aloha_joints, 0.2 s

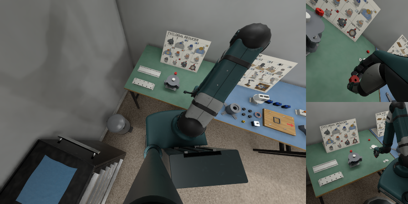R joints 37 47 143 -48 -1, 357 -203 123, 0 -1 -100, 81 -59 0, 17, tips 15 29 124, 21 60 126, 4 62 125. Torso joints 801. Base. Camera -4 169 926, 36 -2 -93, -7 -100 0
[0.640, 0.826, 2.502, -0.836, -0.011, 0.18, 0.015, 0.029, 0.124, 0.021, 0.060, 0.126, 0.004, 0.062, 0.125, 0.801, 0.000, 0.000, 0.000]

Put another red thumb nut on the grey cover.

[0.474, 0.747, 2.507, -0.756, 0.000, 0.03, 0.016, 0.039, 0.122, 0.020, 0.052, 0.123, 0.004, 0.060, 0.124, 0.801, 0.000, 0.000, -0.001]
